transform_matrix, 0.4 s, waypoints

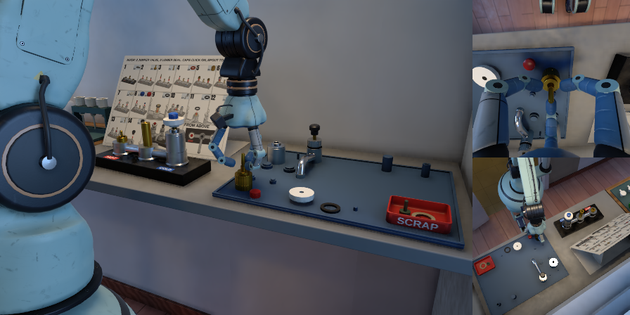R 342 -84 57, 0 0 -100, 52 86 0, 30, tips 0 -23 133, 20 11 133, -20 12 133. Base. Camera -257 -404 308, 83 46 -32, 48 -88 -2
matrix: -0.856 0.517 -0.003 0.342 0.517 0.856 0.003 -0.084 0.004 0.001 -1.000 0.057; gripper: 0.030; thumb: 0.000 -0.023 0.133; index: 0.020 0.011 0.133; middle: -0.020 0.012 0.133
base: 0.000 0.000 0.000

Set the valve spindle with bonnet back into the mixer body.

matrix: -0.856 0.517 -0.001 0.342 0.517 0.856 0.002 -0.084 0.002 0.002 -1.000 0.049; thumb: 0.000 -0.023 0.132; index: 0.021 0.012 0.132; middle: -0.021 0.012 0.132
